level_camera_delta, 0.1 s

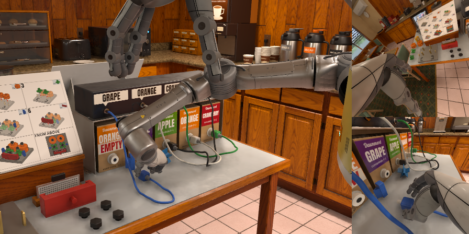R -97 542 1172, -38 82 43, 75 -1 66, 42, tips 14 22 134, 26 80 135, 7 80 135, -11 44 72. L -6 72 465, 0 100 0, 96 0 -28, 104, tips 9 10 133, 25 -112 135, 7 -113 135, -11 -113 131. Base. Camera 580, 1 28 96, 100 -2 0

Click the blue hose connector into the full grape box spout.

R498513503500500500491t501504500i500495500m500495500r500500500 L500500500 B500500500
